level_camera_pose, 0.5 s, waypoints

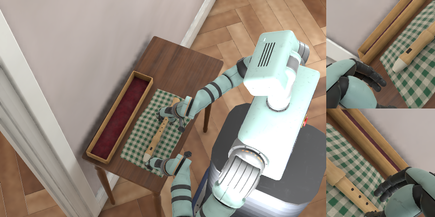R -28 1734 869, 0 100 0, -90 0 43, 28, tips 13 19 105, 18 60 106, 3 60 105. L -63 1725 652, -2 100 1, 90 3 -44, 35, tips 12 -15 104, 18 -63 106, 4 -63 106. Base. Camera 1797, -2 88 47, 100 2 0
R493934467500600500410500543028t500500500i500500500m500500500 L484931413498600501590503456035t500500500i500500500m500500500 B500500500

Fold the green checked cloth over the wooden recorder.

R521938490498600500410498543035t500496499i500504499m500504500 L487938418498600501590503457035m500501500
